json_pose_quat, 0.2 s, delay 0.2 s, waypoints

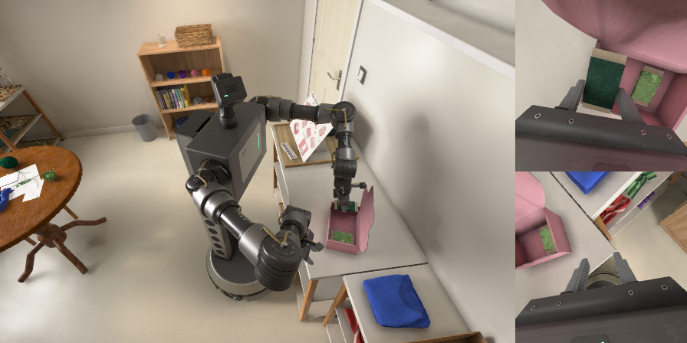R 466 -214 163, 43 10 -90, 0 -99 -11, 44. L 551 122 120, 19 15 -97, 17 -98 -12, 58. Base. Camera 476 -693 1127, -29 63 -72, 93 37 -5
{"right": {"position": [0.466, -0.214, 0.163], "rotation": [0.052, -0.975, 0.012, -0.218], "gripper": 0.044}, "left": {"position": [0.551, 0.122, 0.120], "rotation": [0.069, -0.989, -0.081, -0.103], "gripper": 0.058}, "base": [0.000, 0.000, 0.000]}

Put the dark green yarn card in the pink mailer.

{"right": {"position": [0.466, -0.213, 0.163], "rotation": [0.053, -0.974, 0.012, -0.218]}, "left": {"position": [0.564, 0.086, 0.061], "rotation": [0.066, -0.990, -0.071, -0.099], "gripper": 0.045}}
